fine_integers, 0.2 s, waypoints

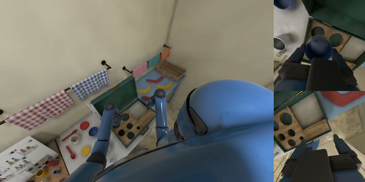R 387 -361 267, 18 -1 -98, 0 -100 1, 94. L 473 -25 184, 1 0 -100, 42 -91 1, 91. Base. Head -29 51. Camera 90 -31 986, 55 -31 -77, -49 -87 0
38709,-36144,26715,31215,-5,2776,9391,47285,-2521,18364,30638,6776,107,9072,0,0,0,-5124,8872

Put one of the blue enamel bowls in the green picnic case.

39150,-36516,26389,31266,-7,2740,9391,47698,-2854,18177,30699,6787,73,8493,2127,-1037,-851,-5125,8877
